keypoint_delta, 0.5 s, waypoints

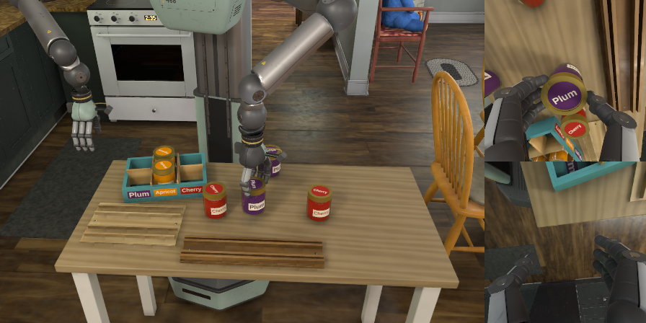R -524 766 1317, 0 100 -1, -11 -1 -99, 91, tips 0 -55 145, 23 54 146, 0 53 147, -23 54 147. L 21 776 1058, 2 100 3, -43 4 -90, 64, tips 0 40 144, 23 -35 146, 0 -42 147, -23 -36 147. Base. Camera 1703, -1 55 84, 100 2 0

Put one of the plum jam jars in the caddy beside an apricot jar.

R500500500501500505500500496t500500500i500500500m500500500r500500500 L488444512506499513493501487t500462488i500519496m500525496r500520496 B500500500
